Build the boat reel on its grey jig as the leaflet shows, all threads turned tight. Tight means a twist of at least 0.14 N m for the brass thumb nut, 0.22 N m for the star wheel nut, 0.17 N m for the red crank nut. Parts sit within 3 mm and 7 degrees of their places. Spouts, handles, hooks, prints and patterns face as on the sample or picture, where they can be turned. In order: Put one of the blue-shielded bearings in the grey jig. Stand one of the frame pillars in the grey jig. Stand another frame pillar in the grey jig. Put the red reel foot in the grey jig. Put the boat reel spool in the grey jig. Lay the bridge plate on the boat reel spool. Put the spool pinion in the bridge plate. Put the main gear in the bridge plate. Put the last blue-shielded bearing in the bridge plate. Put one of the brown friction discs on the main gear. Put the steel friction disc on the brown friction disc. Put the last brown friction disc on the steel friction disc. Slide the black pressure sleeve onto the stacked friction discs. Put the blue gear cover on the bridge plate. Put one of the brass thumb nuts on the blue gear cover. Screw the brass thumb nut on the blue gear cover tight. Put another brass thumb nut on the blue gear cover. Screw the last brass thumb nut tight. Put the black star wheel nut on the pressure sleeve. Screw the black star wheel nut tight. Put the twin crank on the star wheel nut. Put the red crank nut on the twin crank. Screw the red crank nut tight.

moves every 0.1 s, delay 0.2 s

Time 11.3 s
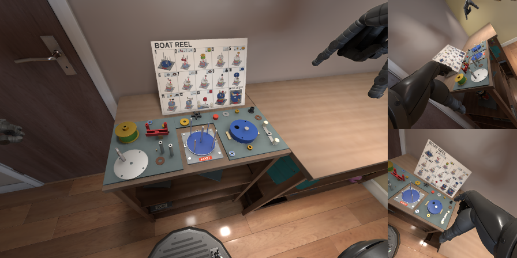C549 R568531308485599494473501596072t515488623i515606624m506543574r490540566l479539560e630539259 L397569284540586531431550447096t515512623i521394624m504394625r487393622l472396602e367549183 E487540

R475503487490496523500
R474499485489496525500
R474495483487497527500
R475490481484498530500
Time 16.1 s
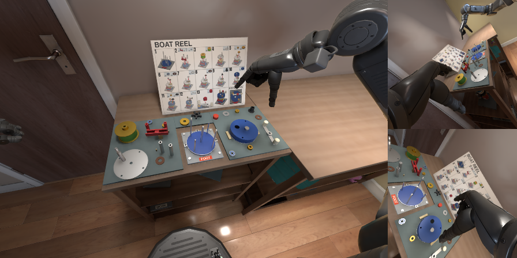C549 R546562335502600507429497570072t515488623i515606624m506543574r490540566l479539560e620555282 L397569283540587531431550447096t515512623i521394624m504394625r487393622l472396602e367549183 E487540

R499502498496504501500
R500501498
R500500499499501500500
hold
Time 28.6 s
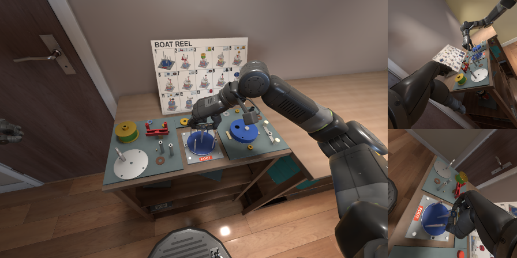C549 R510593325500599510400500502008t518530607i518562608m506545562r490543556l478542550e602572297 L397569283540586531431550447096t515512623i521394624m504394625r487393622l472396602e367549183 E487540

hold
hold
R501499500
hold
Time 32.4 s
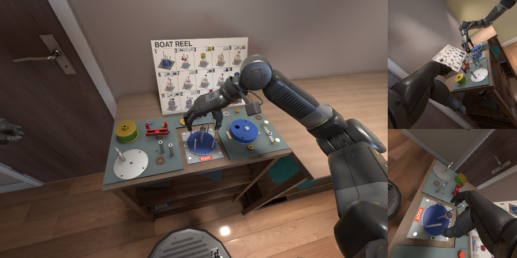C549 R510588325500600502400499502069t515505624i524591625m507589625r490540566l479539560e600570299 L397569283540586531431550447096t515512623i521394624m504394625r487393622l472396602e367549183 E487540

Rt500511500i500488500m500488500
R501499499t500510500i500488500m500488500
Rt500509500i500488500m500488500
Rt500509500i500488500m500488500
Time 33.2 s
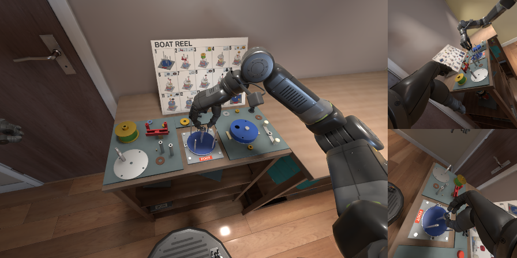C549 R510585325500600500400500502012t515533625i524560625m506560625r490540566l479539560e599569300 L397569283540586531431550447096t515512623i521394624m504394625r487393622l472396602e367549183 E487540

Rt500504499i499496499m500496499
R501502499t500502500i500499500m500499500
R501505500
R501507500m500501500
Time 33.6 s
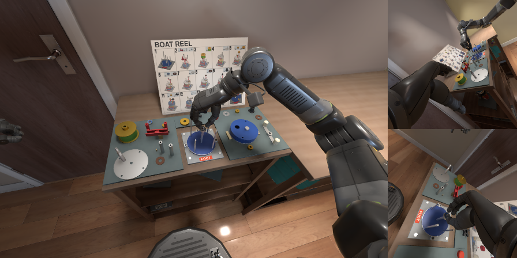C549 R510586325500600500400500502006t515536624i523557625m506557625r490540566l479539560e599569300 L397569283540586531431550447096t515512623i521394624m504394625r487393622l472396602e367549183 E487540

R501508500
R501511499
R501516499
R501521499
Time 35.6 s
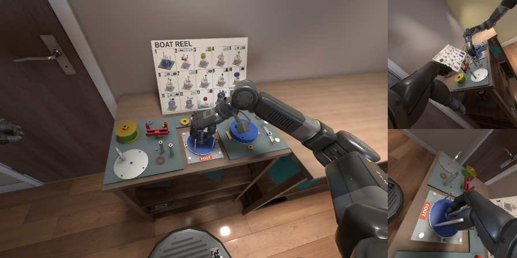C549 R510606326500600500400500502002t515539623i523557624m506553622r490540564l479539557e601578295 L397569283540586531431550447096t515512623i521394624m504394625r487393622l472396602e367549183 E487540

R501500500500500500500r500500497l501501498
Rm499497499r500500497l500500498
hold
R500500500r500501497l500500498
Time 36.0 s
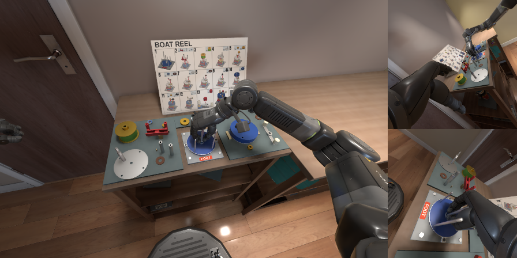C549 R510606326500600500400500502000t515539623i523557624m506551622r490540560l479540554e602578295 L397569283540586531431550447096t515512623i521394624m504394625r487393622l472396602e367549183 E487540

R501499500
hold
Rr499501498l500501499
hold
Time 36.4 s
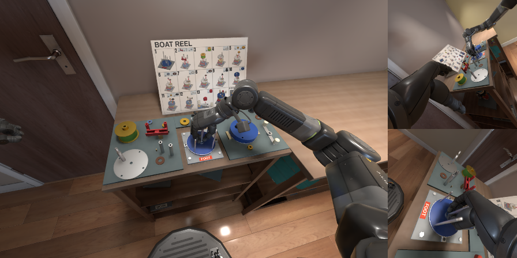C549 R511606325499600500400499502000t516540623i523558625m505551622r490542556l478541551e602578295 L397569283540586531431550447096t515512623i521394624m504394625r487393622l472396602e367549183 E487540

hold
Rr500502499l500501499
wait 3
Rt501513495i499493498
Rt501505498i499497499m501504501r500498503l500499501
Rt500495501i500503501m501510503r500497508l501498505
Rt499490502i500506501m501513504r500498506l501498508
Rt499489502
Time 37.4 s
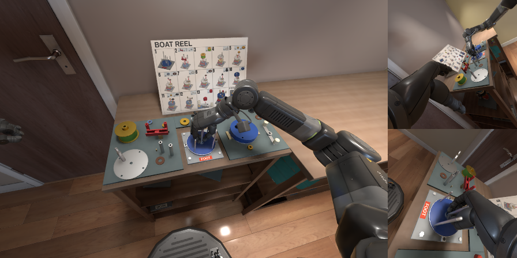C549 R510606325499600500400499502002t516539623i523558625m506555623r490541559l478541553e602578295 L397569283540586531431550447096t515512623i521394624m504394625r487393622l472396602e367549183 E487540

Rt500493501i500504500m500508502r500500502l500499504
Rt500498500m500507502r500500502
Rm500504501r500500502
R501497499m500499500r500500502
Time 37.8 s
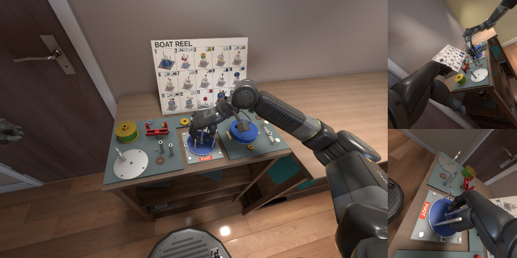C549 R510606326500600500400500502020t515529625i523564625m506565626r490541564l479539559e602578295 L397569283540586531431550447096t515512623i521394624m504394625r487393622l472396602e367549183 E487540

R500489499m500498499
R500478499
R500466499
R501459499
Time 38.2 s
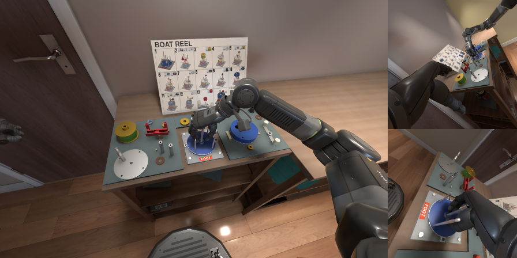C549 R510601325500600500400500502020t515530624i523564625m506564625r490540566l479539560e601577296 L397569283540586531431550447096t515512623i521394624m504394625r487393622l472396602e367549183 E487540

R501455500
R499459499499498500500t500499500i500501500m500501500
R494468496499494500500
R488478492500489500500
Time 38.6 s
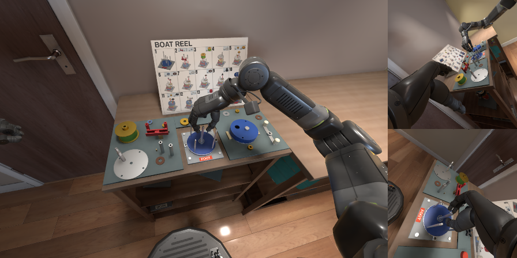C549 R510587325499600500400499501020t515529624i523564625m506564625r490540566l479539560e599571300 L397569283540586531431550447096t515512623i521394624m504394625r487393622l472396602e367549183 E487540

R479488488500485500500
R472495485500482500500
R468502483500480500500
R469505483500480500500
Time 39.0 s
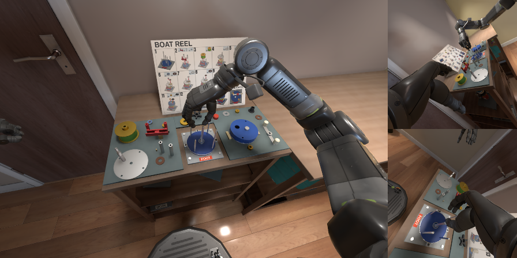C549 R502581321500600499401500483021t515529624i523565625m506565625r490540566l479539560e590569305 L397569283540587531431550447096t515512623i521394624m504394625r487393622l472396602e367549183 E487540

R470508483500480500500
R471511483500480500500e468504509
R473515484500480501500e469506507
R477517487500482501500e473507505
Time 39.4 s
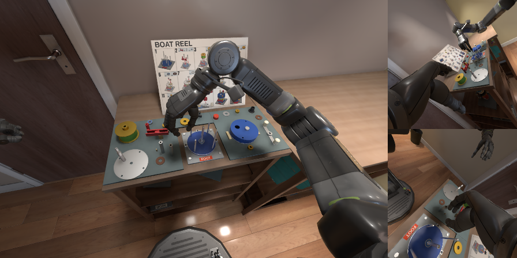C549 R489585314500600499411500455022t515529624i523565625m506565625r490540566l479539560e577571310 L397569283540586531431550447096t515512623i521394624m504394625r487393622l472396602e368549183 E487540

R485518491500487501500
R493514495500492500500
R499508498500496500500
hold
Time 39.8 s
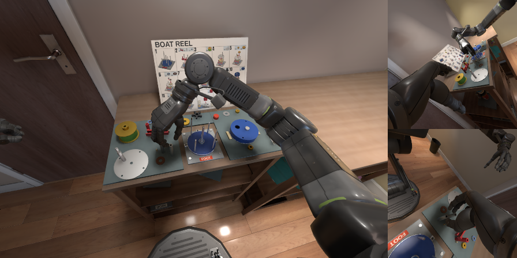C549 R483591311500600499419500441022t515529624i523565625m506565625r490540566l479539560e569574311 L398569283540586531431550447096t515512623i521394624m504394625r487393622l472396602e368549183 E487540

hold
hold
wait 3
R501506500
R500513500501500500500
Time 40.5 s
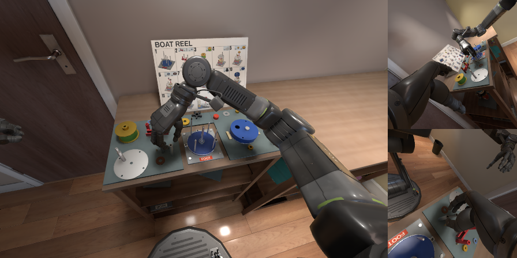C549 R483592311500600499420500440022t515529624i523565625m506565625r490540566l479539560e569574311 L397569283540586531432550447096t515512623i521394624m504394625r487393622l472396602e368549183 E487540

R501517500
R501514500
R501509499
R501503499
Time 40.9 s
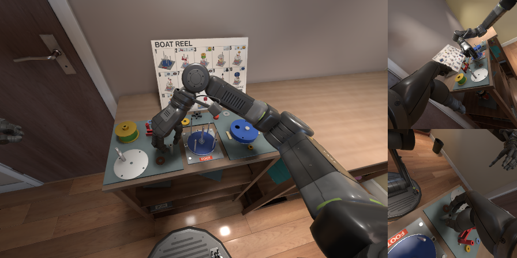C549 R483597312500600500420500440022t515529624i523565625m506565625r490540566l479539560e569577310 L397569283540586531431550447096t515512623i521394624m504394625r487393622l472396602e368549183 E487540

hold
Rt500503500i500498500m500497500
Rt500505500i500496500m500495500
Rt500505500i500496500m500495500
Rt500505500i500495500m500495500
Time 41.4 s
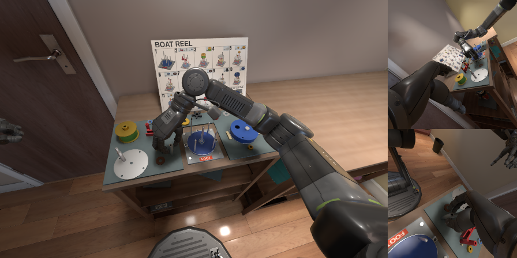C549 R483598312500600500420500440017t515531624i523563625m506563625r490540566l479539560e570578310 L397569283540586531431550447096t515512623i521394624m504394625r487393622l472396602e368549183 E487540

Rt500505500i500495500m500495500
Rt500505500i500495500m500495500
Rt500505500i500495500m500495500
Rt500501500i500498500m500499500
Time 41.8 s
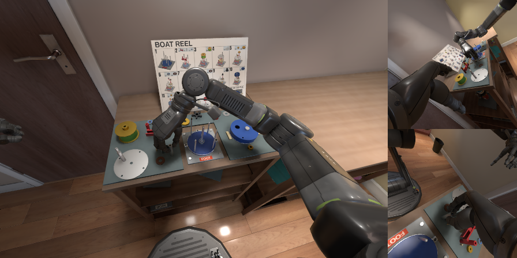C549 R483598312500600500420500440006t515536625i523558626m506557626r490540566l479539560e570578310 L397569283540586531431550447096t515512623i521394624m504394625r487393622l472396602e368549183 E487540

Rt500506498i500498499m500498499l500500499
Rt501509497m500497498r500500497l501500497
Ri499498499
Rt501508498i499495499m499495498r500500497l501501497
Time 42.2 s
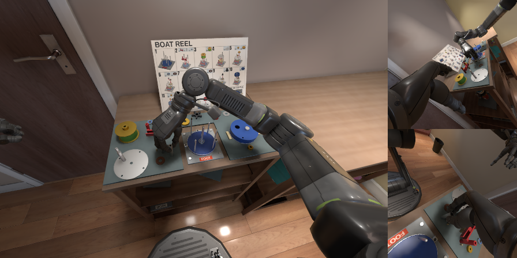C549 R483598312500600500420500440004t515537625i524557626m507556626r490540565l479539558e570578310 L397569283540586531431550447096t515512623i521394624m504394625r487393622l472396602e368549183 E487540

Rr500500497l501500497
Rl500500498
Rt501508497r500500497l500500498
hold
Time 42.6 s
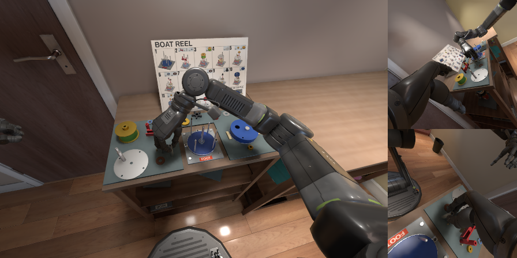C549 R483598312500600500420500440003t515538625i524556626m506555625r490540561l479539555e570578310 L397569283540586531431550447096t515512623i521394624m504394625r487393622l472396602e368549183 E487540

R501496499
R501491499r500501498l500501499
R502483501500503501500
R505476504500507501500
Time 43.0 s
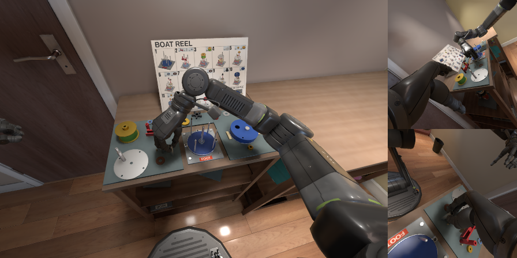C549 R483597311500600500420500440003t515538624i524556626m506555625r490541558l479540553e569577310 L397569283540586531431550447096t515512623i521394624m504394625r487393622l472396602e368549183 E487540

R509470509500512500500r499501499l500501499
R514466514500516500500
R517463518500518500500
R519464520500519500500
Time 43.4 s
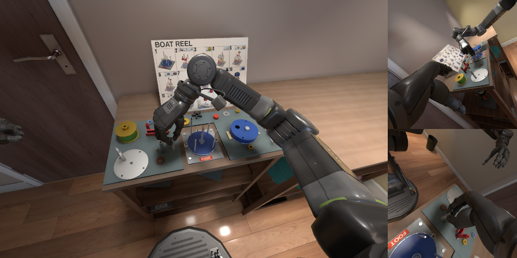C549 R487585316500600500411500454003t515538624i524556626m506555625r490542557l478541552e572572311 L398569283540586531431550447096t515512623i521394624m504394625r487393622l472396602e368549183 E487540

R520465521500519500500
R521467523500519500500
R521471523500518500500e516480498
R520475522500516500500
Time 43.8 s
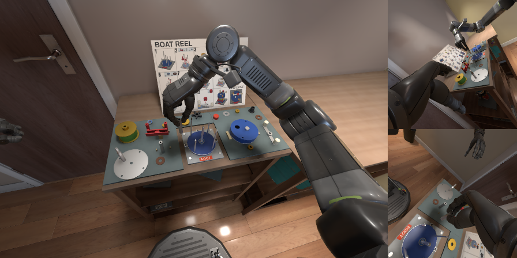C549 R493574323500600500403500475003t515538624i524556626m506555625r490542557l478541552e579565311 L397569283540586531431550447096t515512623i521394624m504394625r487393622l472396602e367549183 E487540

R517483518500513500500
R512495511500509500500
R507503505500506500500
R503503502
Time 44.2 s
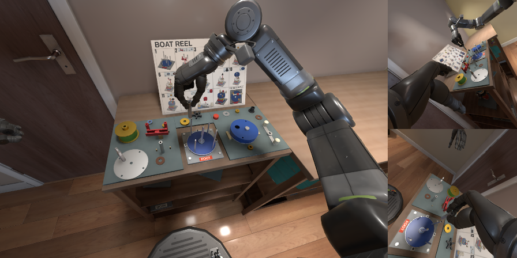C549 R499567330500600500400500493003t515538624i524556626m506555625r490542557l478541552e583560310 L397569283540586531431550447096t515512623i521394624m504394625r487393622l472396602e367549183 E487540

hold
R501500500t500508498i499495498
hold
hold
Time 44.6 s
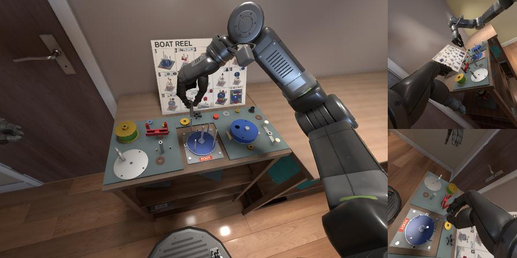C549 R500568331500600500400500496003t515537625i524556626m506555625r490542557l478541552e584560309 L397569283540586531432550447096t515512623i521394624m504394625r487393622l472396602e367549183 E487540

hold
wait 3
R502500500500500501500
R503501501500500502500
R504502501499500503500
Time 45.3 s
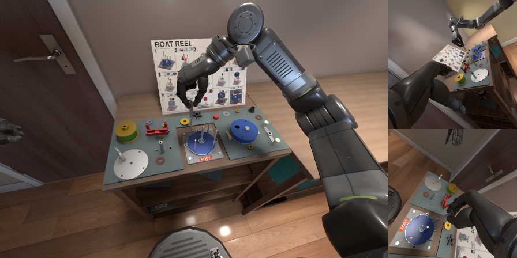C549 R500568331500600500400500496003t515537625i524556625m506555625r490542557l478541552e584561309 L397569283540586531431550447096t515512623i521394624m504394625r487393622l472396602e367549183 E487540

R503502500
R502503500
R501503499
R501503499
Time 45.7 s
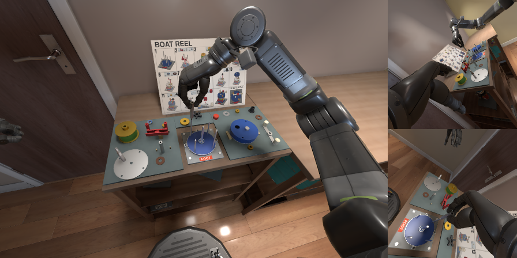C549 R500569332497600499400497496003t515537625i524556625m506555625r490542557l478541552e585562308 L397569283540586531431550447096t515512623i521394624m504394625r487393622l472396602e367549183 E487540

hold
hold
hold
hold
